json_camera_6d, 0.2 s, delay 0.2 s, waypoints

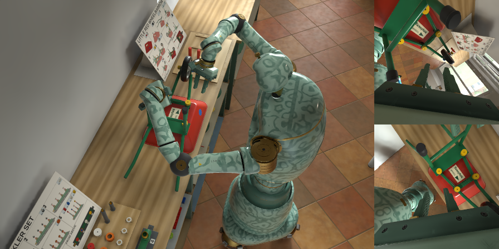R 56 -164 1680, -21 78 59, -77 -50 39, 34. L -88 -139 1644, 25 -14 96, -38 -92 -4, 34. Base. Camera 2391, 0 -59 -80
{"right": {"position": [0.056, -0.164, 1.680], "rotation": [-0.599, 0.378, -0.706, -0.773, -0.502, 0.388], "gripper": 0.034}, "left": {"position": [-0.088, -0.139, 1.644], "rotation": [-0.890, 0.357, 0.283, -0.382, -0.923, -0.037], "gripper": 0.034}, "base": [0.000, 0.000, 0.000]}

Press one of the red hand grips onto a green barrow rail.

{"right": {"position": [0.087, -0.192, 1.732], "rotation": [-0.669, 0.359, -0.651, -0.717, -0.545, 0.436], "gripper": 0.034}, "left": {"position": [-0.089, -0.194, 1.657], "rotation": [-0.631, 0.702, 0.329, -0.735, -0.677, 0.035], "gripper": 0.034}, "base": [0.000, 0.000, 0.000]}
